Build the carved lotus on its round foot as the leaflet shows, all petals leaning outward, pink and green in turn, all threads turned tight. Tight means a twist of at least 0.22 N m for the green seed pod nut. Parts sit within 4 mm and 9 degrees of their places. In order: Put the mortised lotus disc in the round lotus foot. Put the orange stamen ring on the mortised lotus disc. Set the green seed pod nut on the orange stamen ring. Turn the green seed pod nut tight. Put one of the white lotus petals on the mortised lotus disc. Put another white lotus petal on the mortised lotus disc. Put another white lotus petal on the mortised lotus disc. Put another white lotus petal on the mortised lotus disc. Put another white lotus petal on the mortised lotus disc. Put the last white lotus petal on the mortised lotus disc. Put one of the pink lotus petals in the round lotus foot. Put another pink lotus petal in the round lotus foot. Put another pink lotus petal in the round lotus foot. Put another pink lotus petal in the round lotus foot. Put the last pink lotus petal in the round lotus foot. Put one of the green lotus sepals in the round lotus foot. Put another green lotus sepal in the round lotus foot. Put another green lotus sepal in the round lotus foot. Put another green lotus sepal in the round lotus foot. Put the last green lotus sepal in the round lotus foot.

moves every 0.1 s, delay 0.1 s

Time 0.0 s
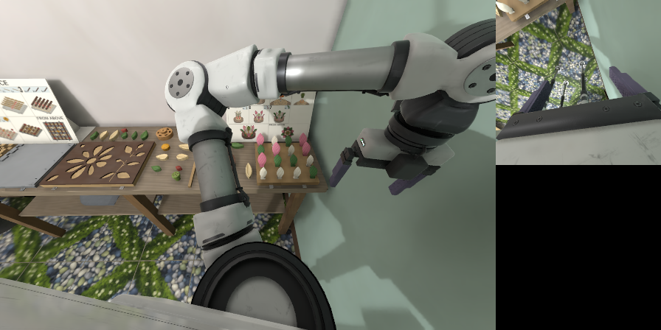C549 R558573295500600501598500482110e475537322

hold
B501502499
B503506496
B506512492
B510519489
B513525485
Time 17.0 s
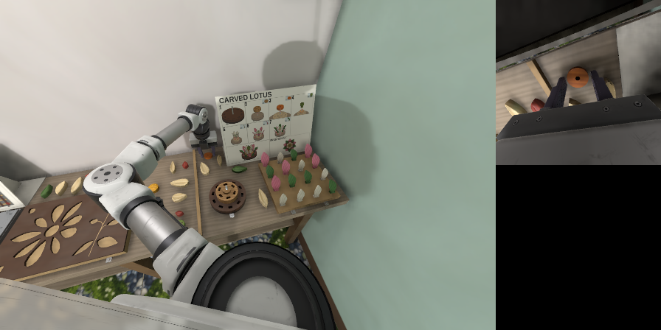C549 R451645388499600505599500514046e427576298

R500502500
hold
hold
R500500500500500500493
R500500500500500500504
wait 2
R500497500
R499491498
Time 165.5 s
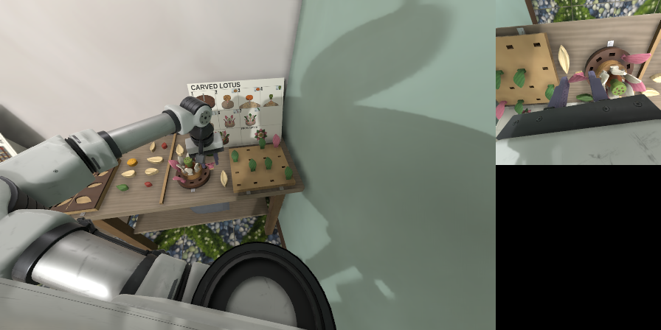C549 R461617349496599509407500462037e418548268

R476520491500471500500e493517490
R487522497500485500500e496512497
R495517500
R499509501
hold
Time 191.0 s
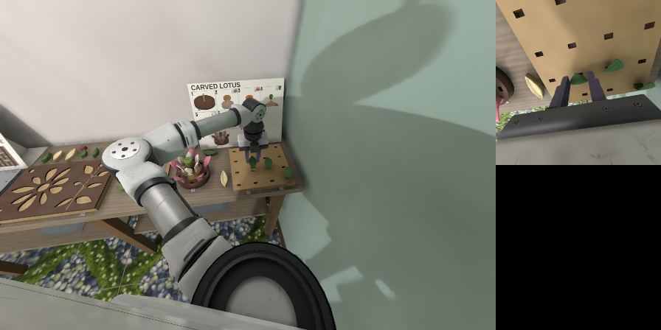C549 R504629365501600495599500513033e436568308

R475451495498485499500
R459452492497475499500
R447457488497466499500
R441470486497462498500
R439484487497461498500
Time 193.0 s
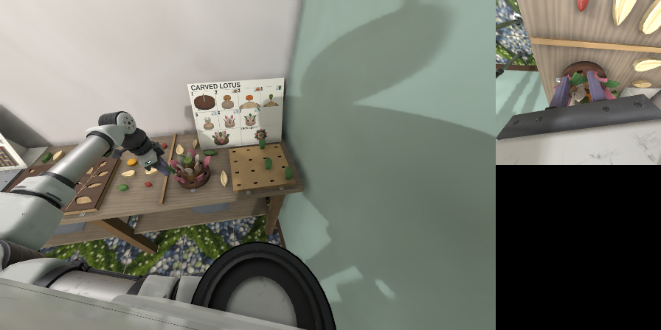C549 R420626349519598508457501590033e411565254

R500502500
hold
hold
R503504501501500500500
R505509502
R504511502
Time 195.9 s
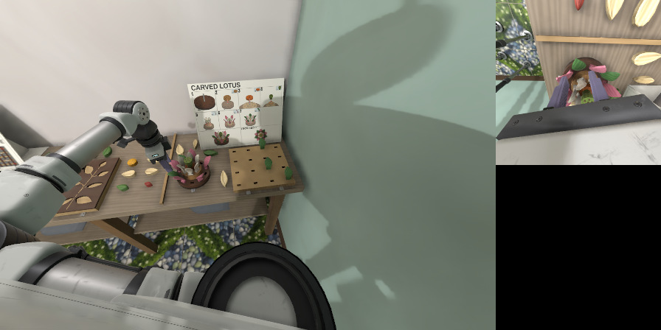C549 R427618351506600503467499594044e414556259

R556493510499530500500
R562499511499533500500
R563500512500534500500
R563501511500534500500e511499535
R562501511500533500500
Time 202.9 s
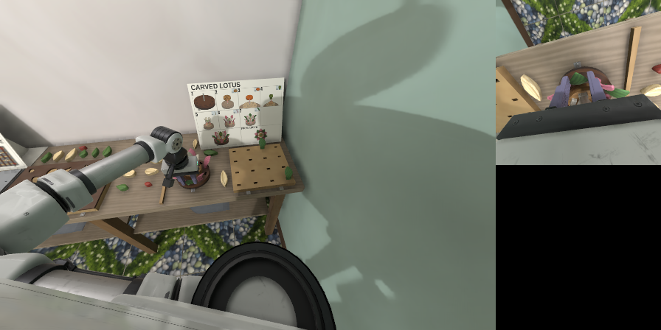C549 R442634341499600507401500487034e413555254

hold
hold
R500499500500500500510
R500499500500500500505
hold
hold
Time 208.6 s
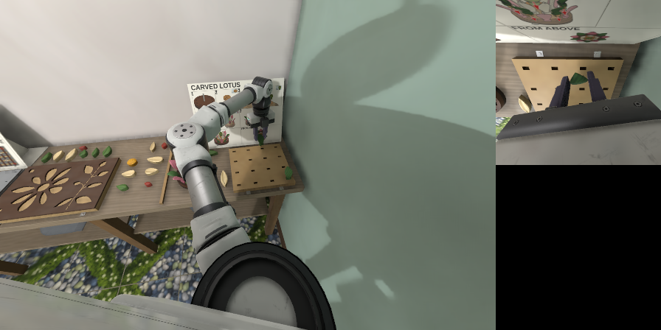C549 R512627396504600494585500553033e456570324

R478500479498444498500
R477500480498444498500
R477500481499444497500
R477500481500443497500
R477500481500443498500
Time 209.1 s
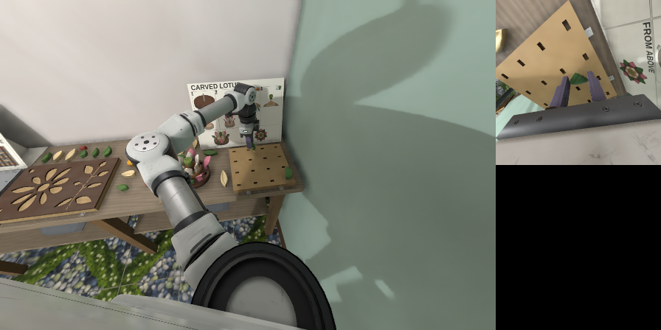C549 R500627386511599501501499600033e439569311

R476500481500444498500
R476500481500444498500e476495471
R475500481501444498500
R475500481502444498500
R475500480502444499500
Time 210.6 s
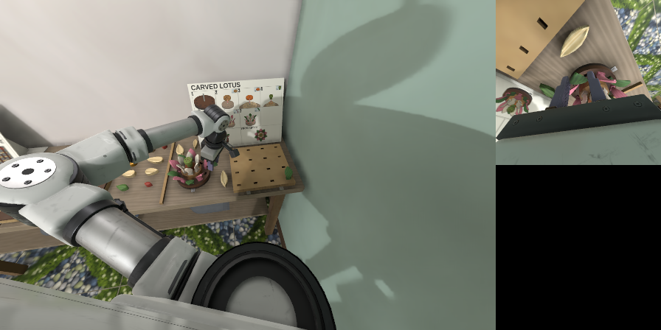C549 R463627356479598506470499405033e421553282

R494500499
R496500500
hold
hold
hold
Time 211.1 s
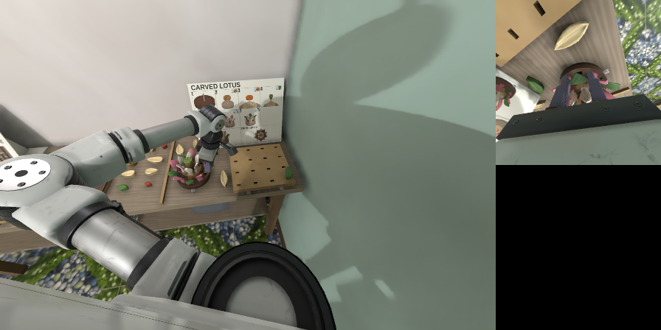C549 R460627355479598503482499402033e421553281

R498504502501500501500
R496508502
R496510501
R498510501
R498509501499501495500
R497507501499501490500
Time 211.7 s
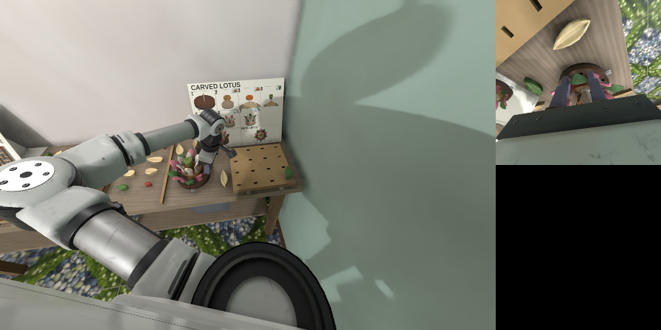C549 R459631356478597504482500402033e421555281

R496505500499500490500
R497505500499500493500
R499503500499500496500
R500501500
hold
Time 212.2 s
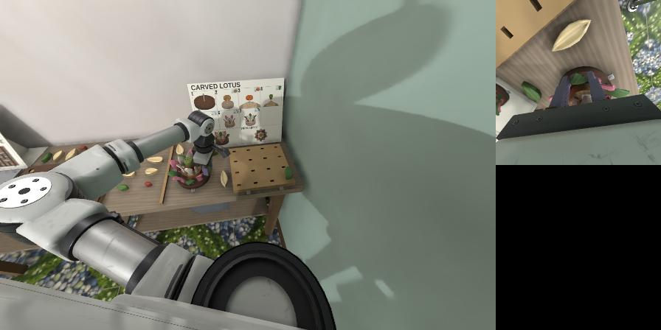C549 R457634356491600501481500402033e418560278

hold
hold
R500500500500500500510
R500500500500500500505
hold
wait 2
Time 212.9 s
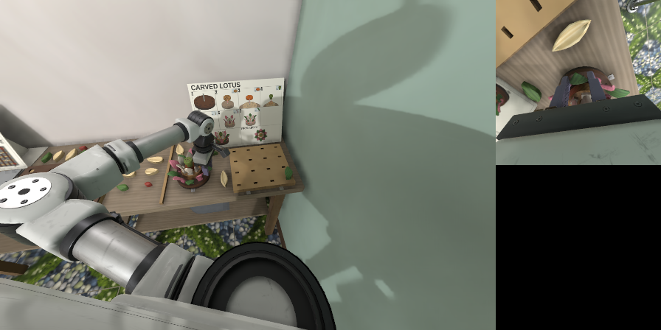C549 R457634356491600501481500402038e418560278

hold
R500499500
R500495500
R501486500
R503472500
R506460500500504500510
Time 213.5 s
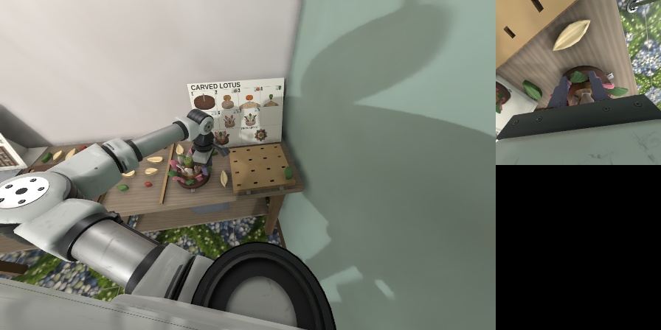C549 R458631356491600501481500402038e418559278

R513453500500514500500
R521454500500527500500
R530464500500541500500
R535477500499551499500e503504511
R537490501499555499500
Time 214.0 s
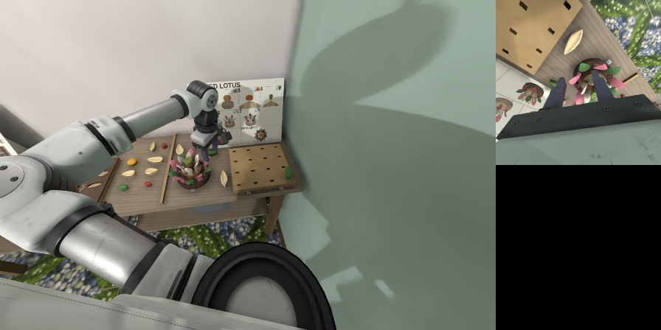C549 R466610356492600505448500415048e421550278

R537498501500556500500
R537500500500556500500
R537500499499556500500
R537501499499556500500
R537501500500557499500
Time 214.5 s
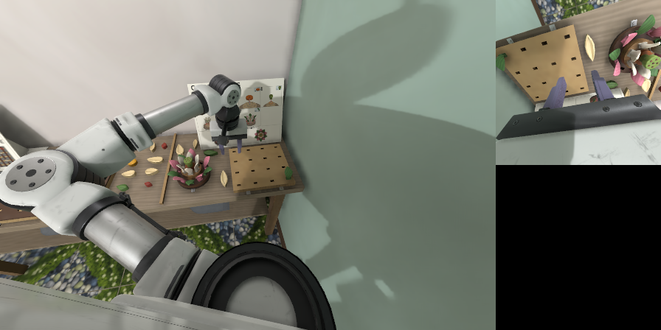C549 R485607356499600507400499498048e423555287

R536500500500557499500
R536500499500556500500
R536500499500556500500
R537500499500556500500
R536500499500556500500
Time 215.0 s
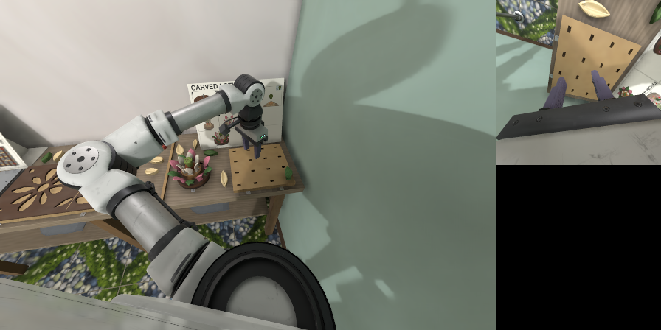C549 R504607355506600504446500584048e429561299

R536500498500556501500
R535500498500556500500
R535502499500556500500
R535507500501556500500
R535516499501556500500
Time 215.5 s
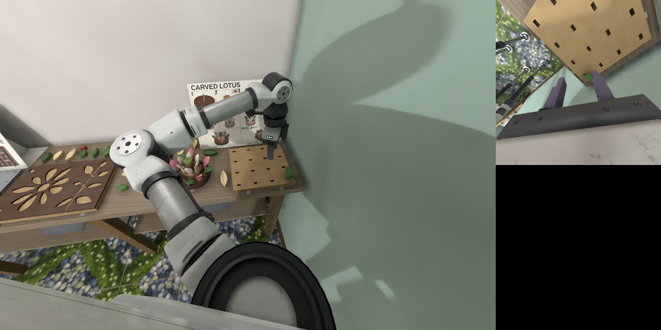C549 R523607354506600497543500590048e442566313

R534531499500555500500
R530542499500550500500
R523547499501537500500
R514542500501523500500e510525506
R506529500500511500500
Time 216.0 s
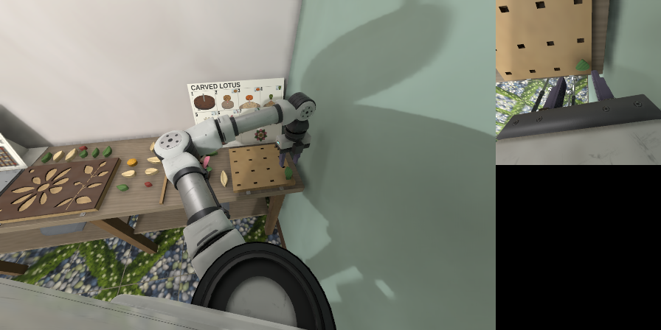C549 R540626353501600494598500519048e456578324

R502515500
R500505500
R500501500
hold
hold
R500506501
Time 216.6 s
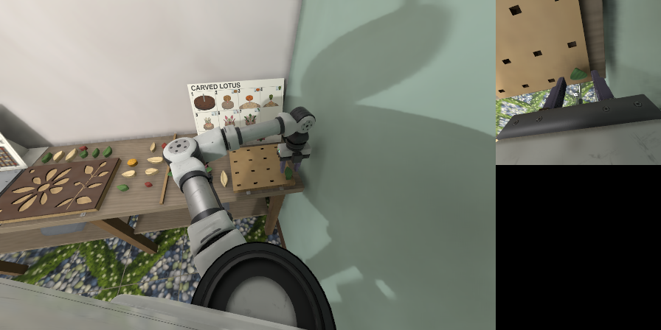C549 R541632354501600494599500513048e457581324

R500512502501500499483
R500510502
R500504501500500500500
hold
hold
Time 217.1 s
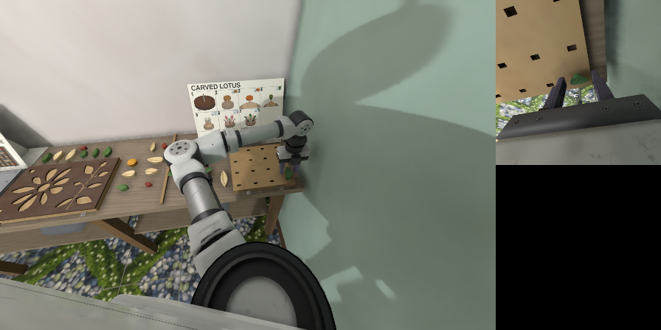C549 R541636354501600495599500513042e456583324

hold
R500500500500500500497
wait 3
R500495500500500500496
R500488500500500500509
R500474500
R499464500500497500500
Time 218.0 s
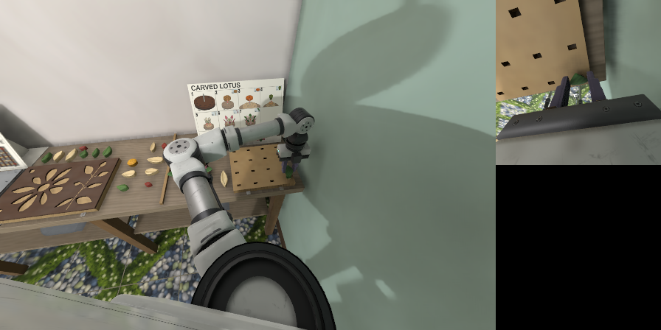C549 R541633354501600495599500513033e457581324

R493464502500487500500
R487473504499475500500
R479485506498461499500
R473494508498451499500
R470499509499445499500
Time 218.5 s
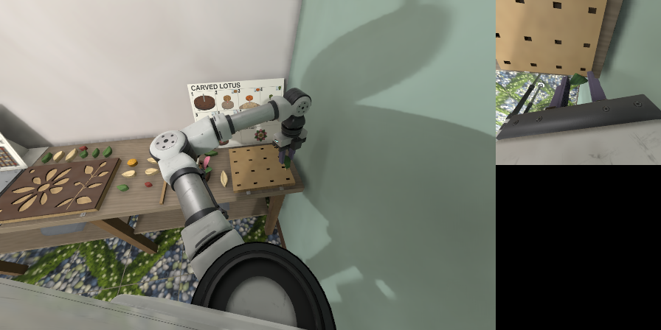C549 R534619356504600494584500554033e453574322

R470500509499444499500e475501481
R470500509499444499500e475503480
R469500510499444498500
R469500510500443498500
R469501510500443499500
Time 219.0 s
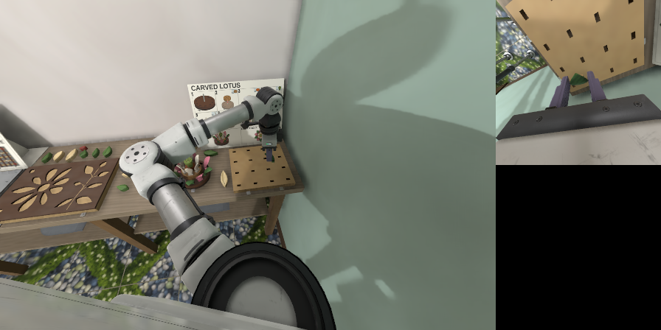C549 R517619362510599501489500599033e437574310

R469500510500444499500
R468500511501444499500
R467500510502443499500
R467500510502443499500e489495485
R467500510502444499500e491495487
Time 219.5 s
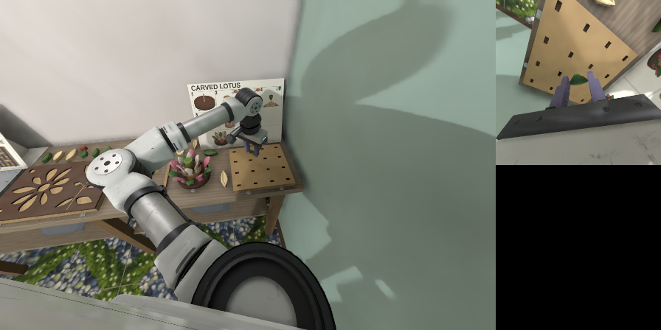C549 R502619367506599511414499551033e431571302

R467500510501444499500e494495491
R467499509501443500500e496493494
R467500508501443501500
R466500508502443502500
R466500508502444501500
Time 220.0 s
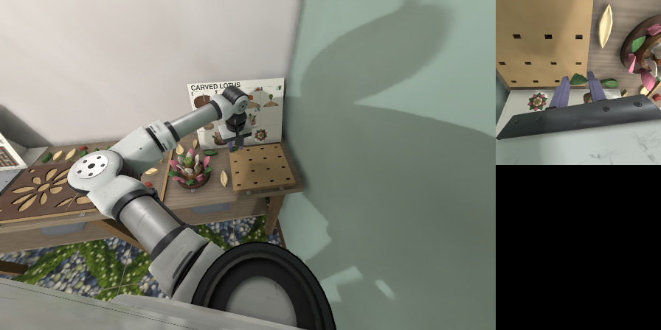C549 R484618372493599514411500454033e428567298

R467500507501444501500
R467500507501443501500
R468499507500443502500
R468500506500444502500e505500507
R469500506500444502500e506499508
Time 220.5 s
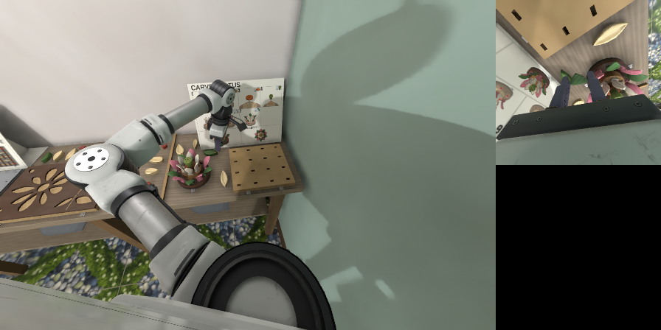C549 R466618376482598499503500400033e429564299

R469500506500443502500e507488506
R470500505499444502500e508484506
R473502505499448502500e509483506
R478512503500460501500
R485520501500473501500
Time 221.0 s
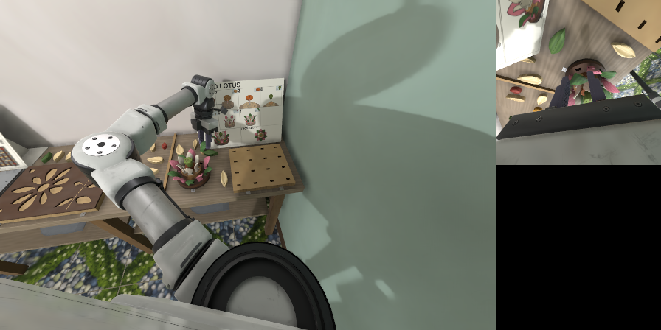C549 R451620378487598482582500443033e433559302

R492522499500487500500
R497516499500496500500
R499508499
R500503499
R500500500
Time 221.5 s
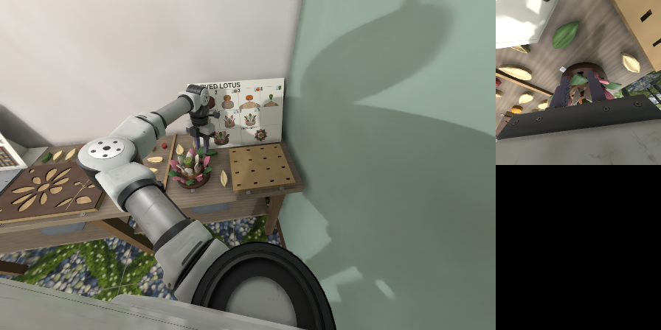C549 R449627378490598481588500453033e432562302

hold
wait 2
R499505497499500500500
R499510495
R499512496499500500500
R499510498500500500500
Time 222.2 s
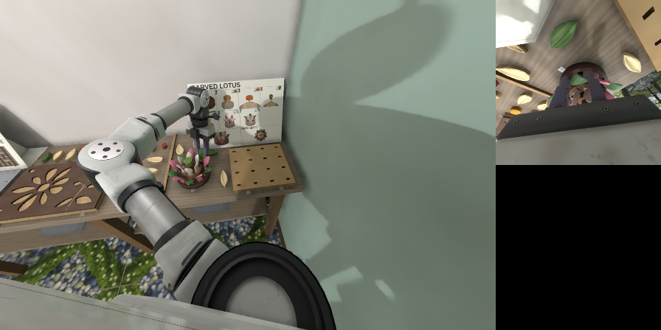C549 R449630377490597480588500452033e431564302

R498509498504500498500e496489492
R498508497509500496500e491481483
R498505496509500495500e490483481
R499504497507500496500e491493485
Re495499492
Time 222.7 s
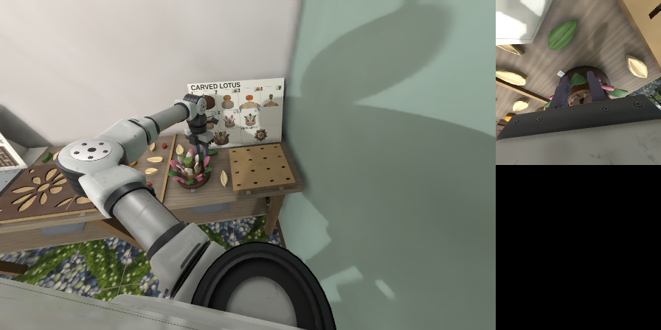C549 R448634376494599489588500452034e428559297

R500501500501500499500
hold
hold
hold
R500500500500500500510
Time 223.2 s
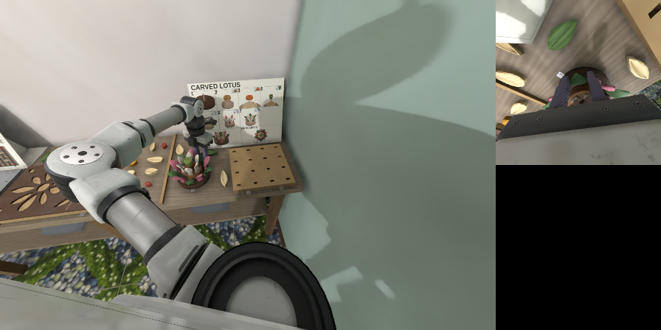C549 R448634375496600491588499452033e427558295

R500500500500500500505
hold
hold
hold
hold
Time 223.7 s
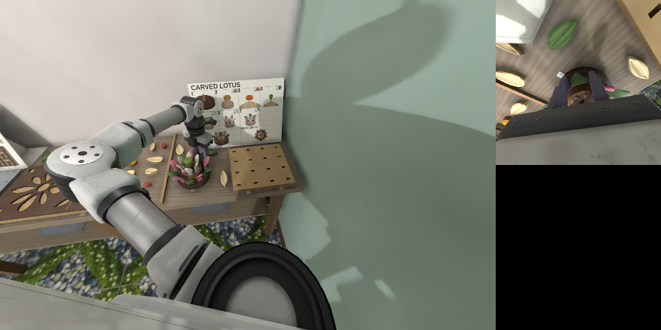C549 R448634375496600491588499452038e427558295

R500499500
R500495501
R500488501
R501473501
R502460499501504500500
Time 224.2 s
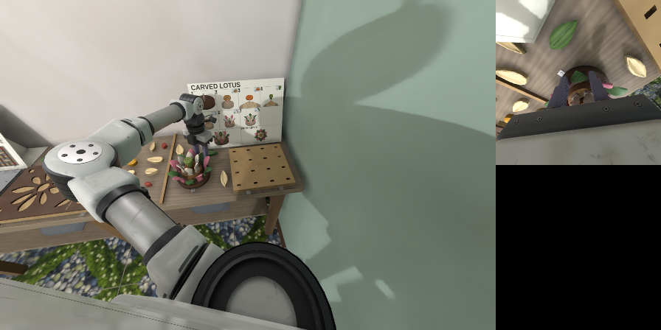C549 R448629376496600491588499452038e428556294

R505451489500514500500
R507451480500524500500
R508457477500526500500
R507467480500522500500
R504482489499513500500
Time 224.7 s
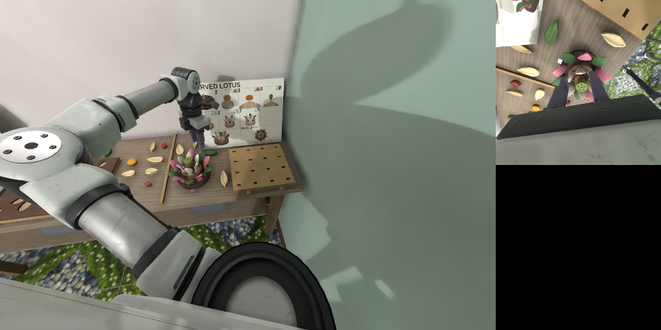C549 R451607368493600494569500427038e427545287

R501493497
hold
hold
hold
hold
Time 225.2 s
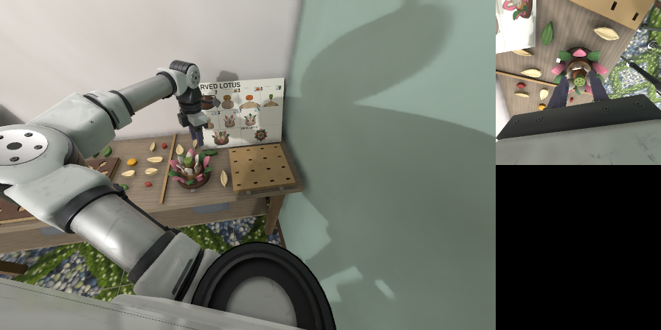C549 R452604366493600494563500422038e426543284

hold
hold
hold
hold
hold
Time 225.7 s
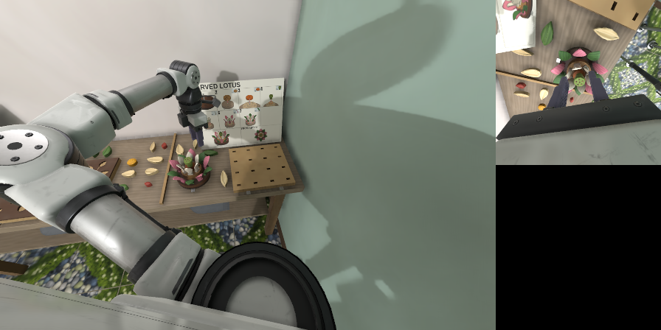C549 R452604366493600494563500422038e426543284

done
